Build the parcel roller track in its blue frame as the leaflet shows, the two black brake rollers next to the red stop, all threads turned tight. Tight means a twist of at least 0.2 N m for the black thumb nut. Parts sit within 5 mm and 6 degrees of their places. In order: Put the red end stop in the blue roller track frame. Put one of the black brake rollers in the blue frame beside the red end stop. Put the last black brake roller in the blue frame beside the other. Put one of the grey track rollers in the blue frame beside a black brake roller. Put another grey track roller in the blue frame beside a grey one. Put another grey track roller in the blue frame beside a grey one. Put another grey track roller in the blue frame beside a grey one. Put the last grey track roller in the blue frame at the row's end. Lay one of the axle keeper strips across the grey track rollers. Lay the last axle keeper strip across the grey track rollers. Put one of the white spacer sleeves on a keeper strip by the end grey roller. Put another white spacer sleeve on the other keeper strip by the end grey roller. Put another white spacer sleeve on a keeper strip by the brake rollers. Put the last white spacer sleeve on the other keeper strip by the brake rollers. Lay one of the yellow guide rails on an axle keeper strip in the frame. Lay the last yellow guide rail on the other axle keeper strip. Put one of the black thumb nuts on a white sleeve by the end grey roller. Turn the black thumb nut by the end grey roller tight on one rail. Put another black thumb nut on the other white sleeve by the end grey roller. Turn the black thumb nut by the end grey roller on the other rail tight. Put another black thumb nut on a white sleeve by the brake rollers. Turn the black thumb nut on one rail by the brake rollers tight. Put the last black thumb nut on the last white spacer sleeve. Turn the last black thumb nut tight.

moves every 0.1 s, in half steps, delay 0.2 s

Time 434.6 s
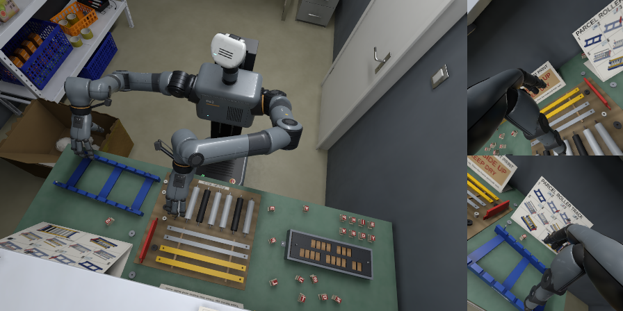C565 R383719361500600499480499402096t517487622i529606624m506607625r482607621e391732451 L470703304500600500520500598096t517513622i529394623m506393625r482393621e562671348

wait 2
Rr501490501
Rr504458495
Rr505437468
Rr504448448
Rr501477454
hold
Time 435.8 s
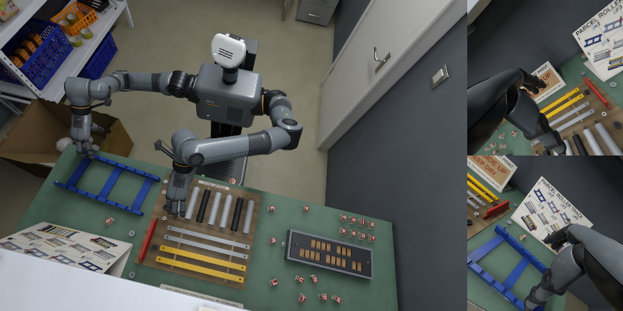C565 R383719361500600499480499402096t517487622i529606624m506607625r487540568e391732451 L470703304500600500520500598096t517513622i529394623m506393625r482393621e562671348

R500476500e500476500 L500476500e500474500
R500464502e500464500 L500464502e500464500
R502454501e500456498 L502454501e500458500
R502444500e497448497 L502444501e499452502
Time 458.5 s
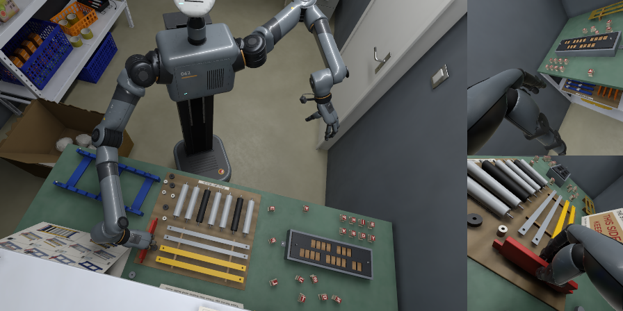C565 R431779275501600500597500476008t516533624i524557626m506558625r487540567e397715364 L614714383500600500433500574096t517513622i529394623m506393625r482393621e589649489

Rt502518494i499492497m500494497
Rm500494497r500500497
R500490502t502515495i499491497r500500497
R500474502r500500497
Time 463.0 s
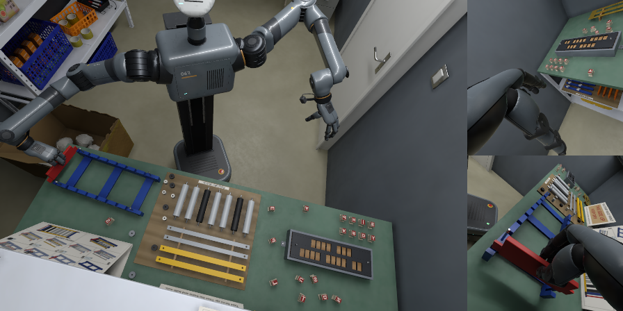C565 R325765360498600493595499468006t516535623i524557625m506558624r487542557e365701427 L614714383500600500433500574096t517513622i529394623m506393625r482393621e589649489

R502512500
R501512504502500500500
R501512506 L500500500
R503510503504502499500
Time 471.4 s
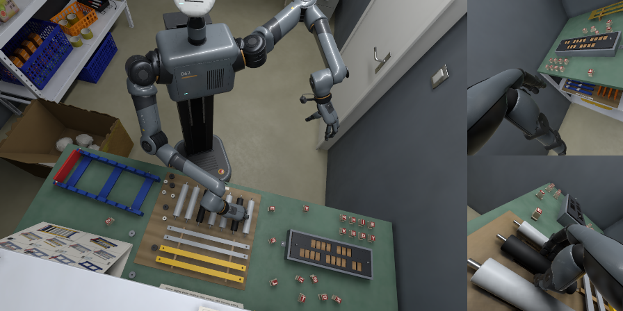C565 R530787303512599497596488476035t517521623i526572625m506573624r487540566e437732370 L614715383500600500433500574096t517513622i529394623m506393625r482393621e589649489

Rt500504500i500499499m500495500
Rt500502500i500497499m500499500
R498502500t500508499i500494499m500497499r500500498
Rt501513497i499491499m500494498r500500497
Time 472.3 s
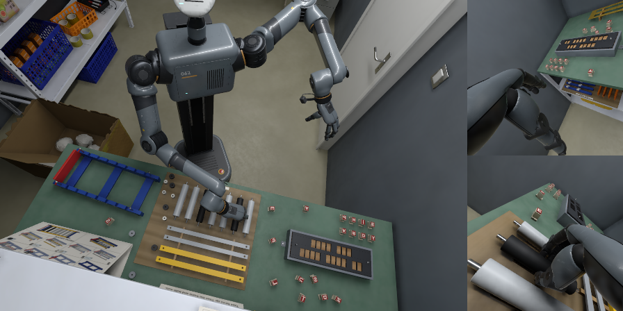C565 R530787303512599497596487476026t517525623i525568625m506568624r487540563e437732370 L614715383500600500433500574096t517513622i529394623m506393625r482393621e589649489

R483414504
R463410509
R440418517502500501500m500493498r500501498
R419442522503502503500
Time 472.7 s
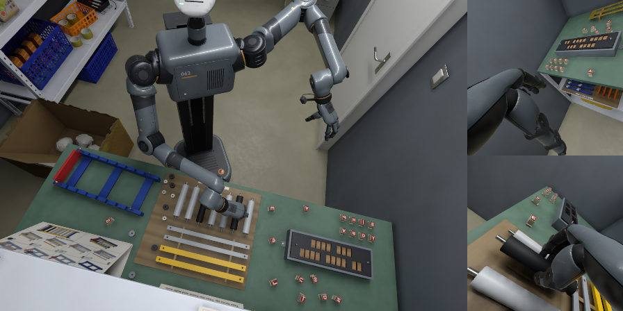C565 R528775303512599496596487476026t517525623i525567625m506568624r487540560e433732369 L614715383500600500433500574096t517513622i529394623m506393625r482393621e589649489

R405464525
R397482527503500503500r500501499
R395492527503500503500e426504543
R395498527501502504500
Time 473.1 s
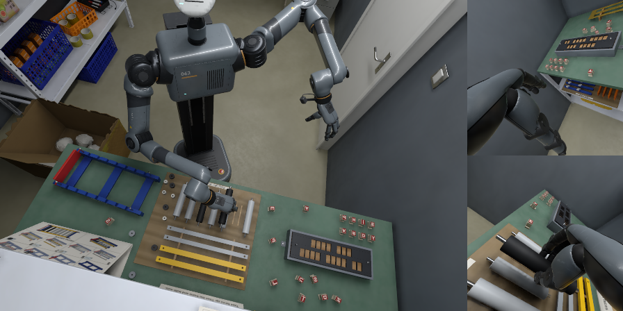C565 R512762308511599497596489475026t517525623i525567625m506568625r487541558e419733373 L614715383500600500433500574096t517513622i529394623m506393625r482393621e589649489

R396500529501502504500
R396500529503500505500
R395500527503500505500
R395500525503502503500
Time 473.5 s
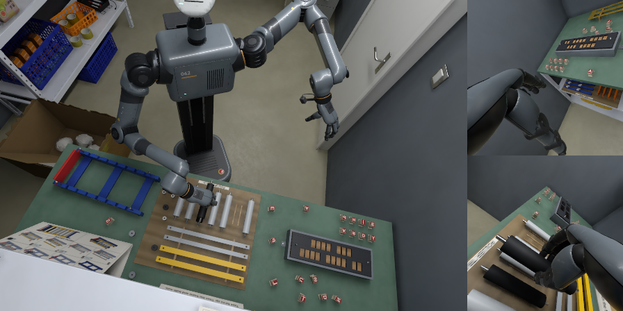C565 R490761314508600497596491474026t517525623i525567625m506568625r487542557e403733383 L614715383500600500433500574096t517513622i529394623m506393625r482393621e589649489

R395502527503502503500e441480562
R394500528501502504500e445478563
R394500528501502504500e447474562
R395500527503500505500e453470561
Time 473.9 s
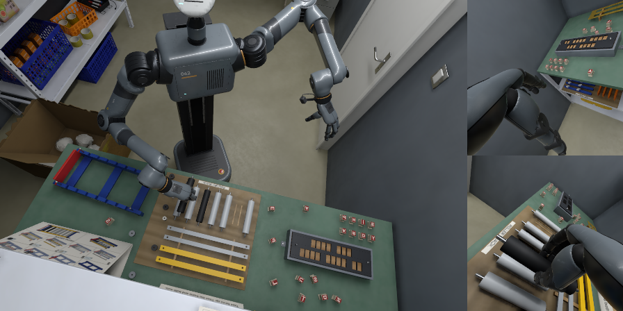C565 R468761320506600498596494473026t517525623i525567625m506568625r487542557e388729395 L614714383500600500433500574096t517513622i529394623m506393625r482393621e589649489

R395500527503500505500
R395500527501502504500
R394500528501502504500
R395500527
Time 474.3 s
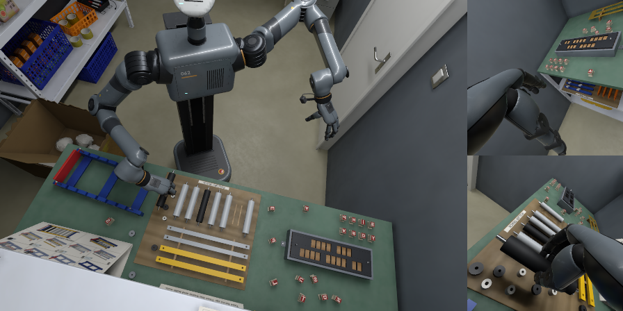C565 R445761326503600499596497472026t517525623i525567625m506568625r487542557e379723409 L614714383500600500433500574096t517513622i529394623m506393625r482393621e589649489

R395500527503502503500
R395500527503502505500
R395500527501502506500
R395500527
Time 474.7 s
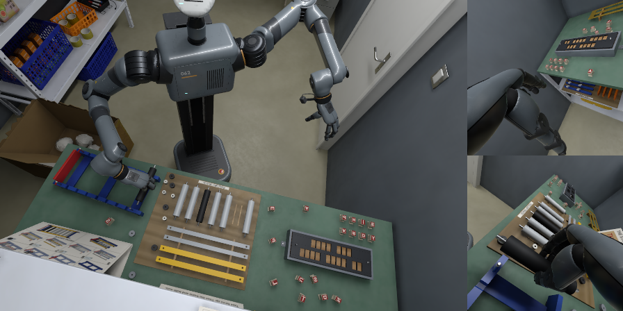C565 R423761333501600499596499471026t517525623i525567625m506568625r487542557e373716422 L614714383500600500433500574096t517513622i529394623m506393625r482393621e589649489

R395500527503502503500
R395500527503502505500
R397500527
R397500527501500504500
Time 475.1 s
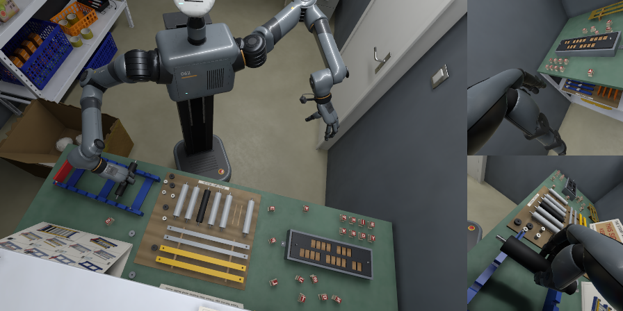C565 R400761339498600500595502470026t517525623i525567625m506568625r487542557e371711431 L614714383500600500433500574096t517513622i529394623m506393625r482393621e589649489

R397500527501502506500
R395500527
R395500527503500503500
R395500527503502505500
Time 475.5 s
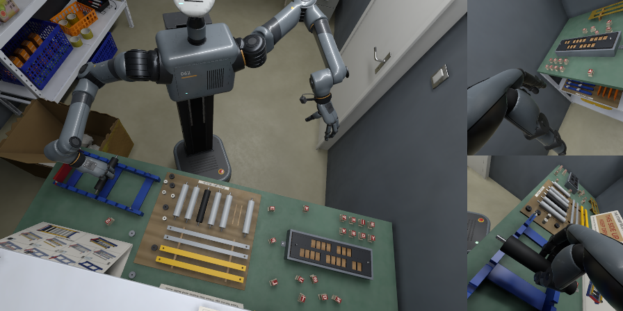C565 R378761345495600501595505469026t517525623i525567625m506568625r487542557e370708436 L614714383500600500433500574096t517513622i529394623m506393625r482393621e589649489

R399500526501502506500
R403510525
R411524524501500504500t503516496i499491498m500492497r500501499
R434544518
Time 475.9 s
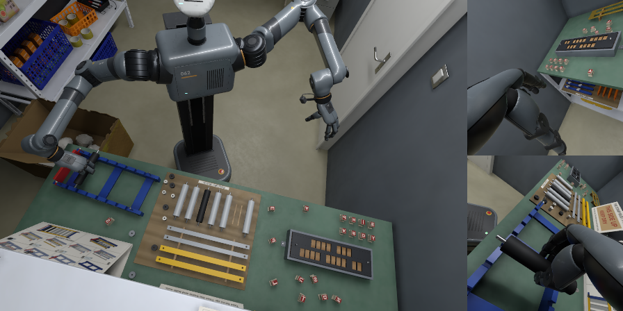C565 R356762351493600502594507468026t517525623i525567625m506568625r487542557e369705435 L614714383500600500433500574096t517513622i529394623m506393625r482393621e589649489

R456558513501502504500
R477556506
R492542502
R500522500
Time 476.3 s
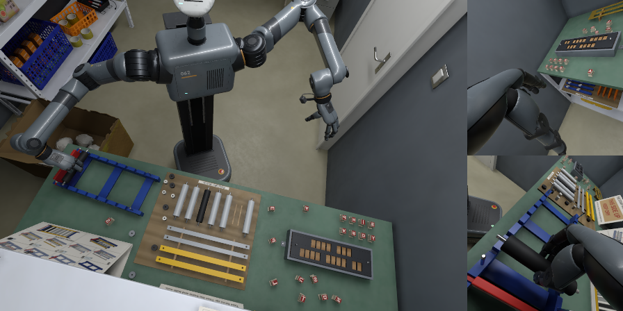C565 R341770355492600502594509467026t518525624i525568625m506567624r486543556e368706431 L614714383500600500433500574096t517513622i529394623m506393625r482393621e589649489

hold
hold
hold
R502500500502498501500
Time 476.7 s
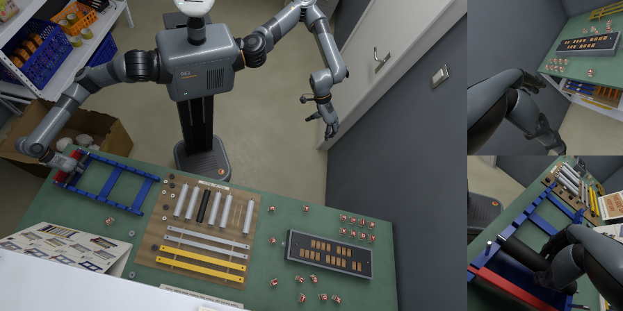C565 R339777355491600503594509467026t518525624i525568625m506567624r486543556e369708429 L614714383500600500433500574096t517513622i529394623m506393625r482393621e589649489

R502504500504496501500
R501512498502496501500
R502518500
R500522502
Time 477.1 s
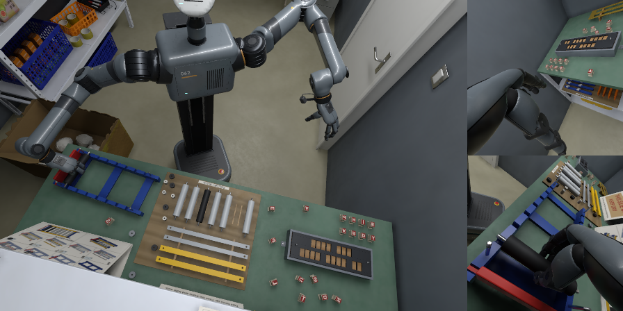C565 R340777355490599504594511468026t518525624i525568625m506567624r486543556e369708428 L614714383500600500433500574096t517513622i529394623m506393625r482393621e589649489

R500520502
R500512500
hold
hold
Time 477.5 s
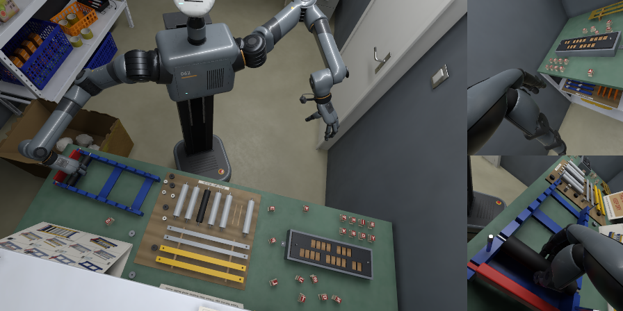C565 R340782355490599504595511469026t518525624i525568625m506567624r486543556e369709427 L614714383500600500433500574096t517513622i529394623m506393625r482393621e589649489

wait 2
Rt501512497i499493498m500495498
Rt500504499i500498499m500498499
Rt500499500i500501500m500501500
Rt500499500i500501500m500501500
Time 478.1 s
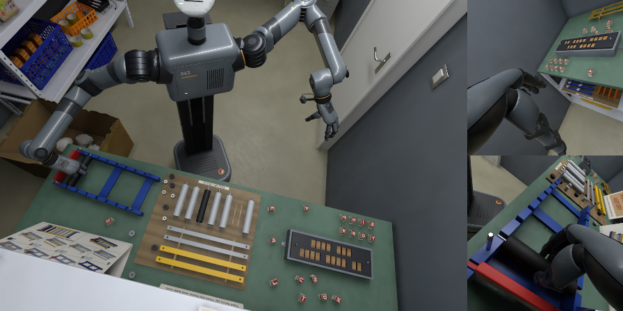C565 R340782355490599504595511469026t518525624i525568625m506567624r486543556e369709427 L614714383500600500433500574096t517513622i529394623m506393625r482393621e589649489

Rt500498500i500502500m500502500
Rt500498500i500502500m500502500
Rt500497500i500503500m500503500
Rt500498500i500503500r500499503
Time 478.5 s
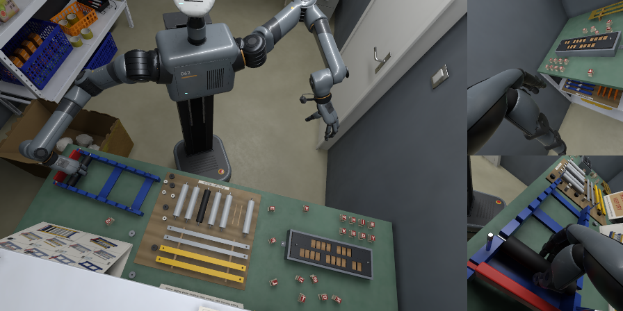C565 R340782355490599504594511469031t517522624i526570625m506569625r486543556e369709427 L614714383500600500433500574096t517513622i529394623m506393625r482393621e589649489

R500502500t500499500m500502500r500499505
Rr500499505
R500498500r500499505
R500484500t499501500r500499505
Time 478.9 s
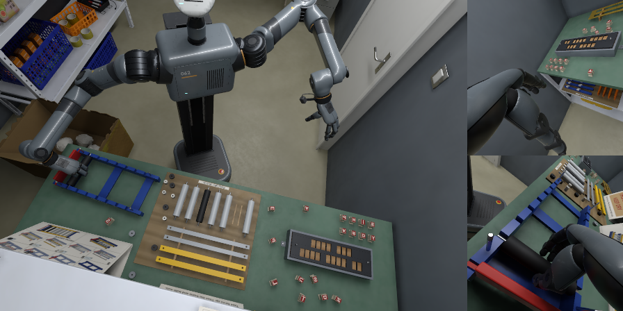C565 R340782355490599504595511469036t517520624i526573625m506572625r487542560e369709427 L614714383500600500433500574096t517513622i529394623m506393625r482393621e589649489

R506468499r500499504
R527458493500498498500r500499503
R554458485
R579474479499498496500
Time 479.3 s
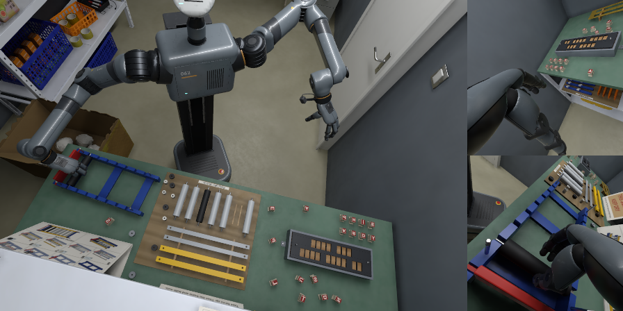C565 R341778355490599504595511469035t517521624i526573625m506573625r487541565e369708428 L614714383500600500433500574096t517513622i529394623m506393625r482393621e589649489

R595490475499498494500
R601500474501500494500e509512512
R600500472499500494500
R601500474499498494500
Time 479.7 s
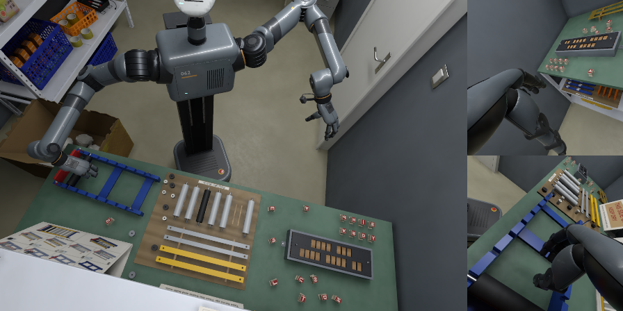C565 R358773350492600503595508471035t517521624i526573625m506573625r487540566e370709432 L614715383500600500433500574096t517513622i529394623m506393625r482393621e589649489

R601500474499498494500
R603500473497498495500
R603500473497498495500
R601498474499500494500
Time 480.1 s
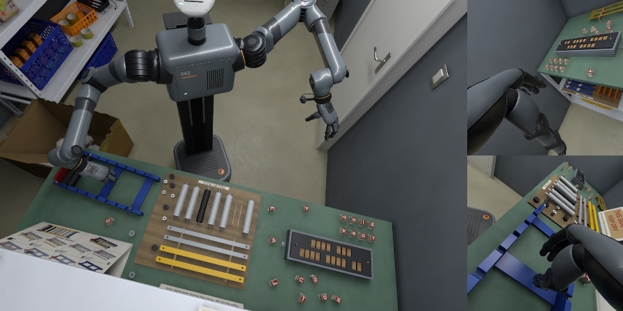C565 R380773344495600503596505472035t517521624i526573625m506573625r487540566e372712433 L614714383500600500433500574096t517513622i529394623m506393625r482393621e589650489

R601498474499500494500
R601500474499498494500
R601500474497498495500
R601498474497498495500
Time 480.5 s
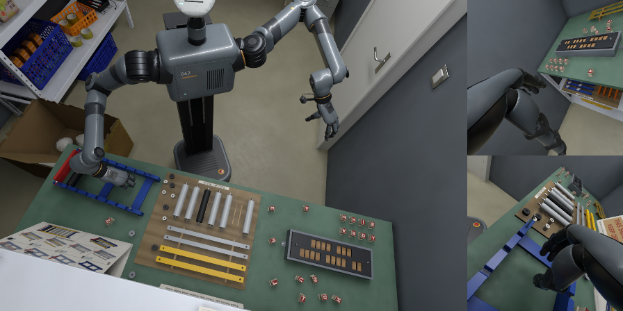C565 R402773338499600501596502472035t517521624i526573625m506573625r487540566e375716430 L614714383500600500433500574096t517513622i529394623m506393625r482393621e589650489

R599498474
R601498474499498494500
R601500474499498494500
R601500474497498495500
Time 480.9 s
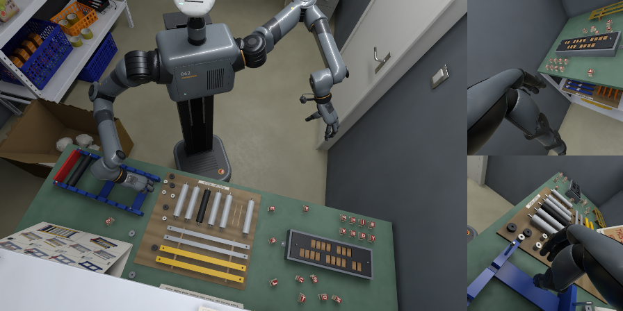C565 R424773332502600500596499473035t517521624i526573625m506573625r487540566e377721422 L614714383500600500433500574096t517513622i529394623m506393625r482393621e589650489

R601500474
R601498474499500494500
R601498474499498494500
R599500474497498495500
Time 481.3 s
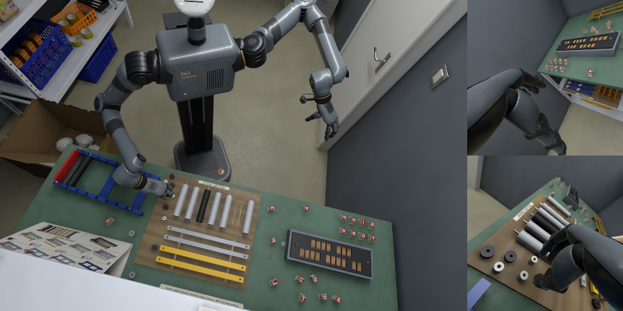C565 R446773326505600499597495475035t516521624i526573625m506573625r487540566e383727412 L614714383500600500433500574096t517513622i529394623m506393625r482393621e589650489

R601500474497498495500
R599500474e557526453
R599498474499500496500
R595498477499500494500
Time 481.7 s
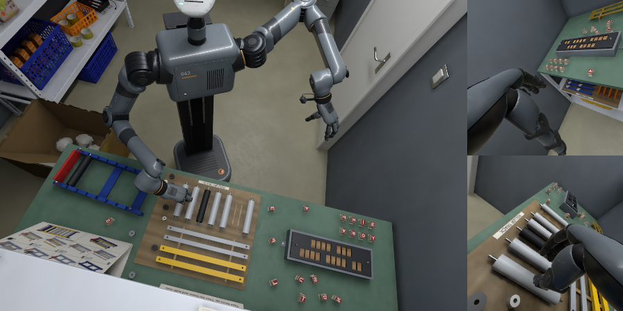C565 R467773320509600498597491476035t516521624i526573625m506573625r487540566e392733401 L614714383500600500433500574096t517513622i529394623m506393625r482393621e589650489

R586500479497498495500
R558510484
R531520491
R512516497
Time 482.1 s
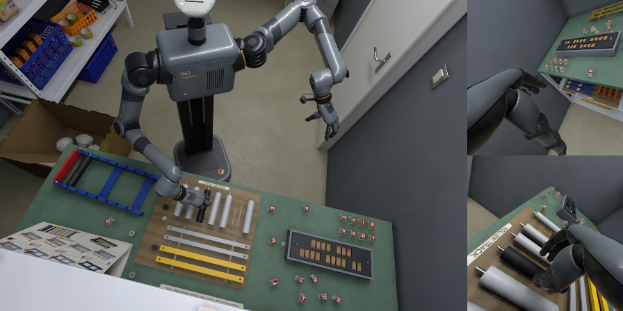C565 R487773315511599498597488477035t516521624i526573625m506573625r487540567e404737391 L614715383500600500433500574096t517513622i529394623m506393625r482393621e589649489

hold
hold
hold
R498514500
